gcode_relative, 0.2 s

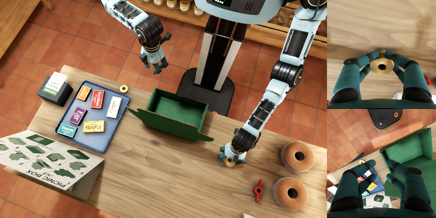R 364 -219 1143, 0 0 -100, 42 91 0, 23, tips 18 -20 131, 19 20 131, -19 19 131, -19 -20 131. L 559 199 891, 14 3 -99, -18 98 1, 11, tips 19 15 129, 19 -13 129, -19 -30 131, -19 32 131. Base. Camera 797 9 1960, -31 -15 -94, -35 94 -3

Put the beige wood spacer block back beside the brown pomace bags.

T1 G91 G1 X0.0 Y0.0 Z0.0 A0.0 B0.0 C0.0 S23.4
T2 G91 G1 X0.0 Y0.0 Z0.0 A0.0 B0.0 C0.0 S33.5
T2 M100 (thumb) -0.3 19.4 3.3
T2 M100 (index) 0.0 -21.4 3.6
T2 M100 (middle) 0.0 -16.9 2.4
T2 M100 (ring) 0.0 15.2 2.5
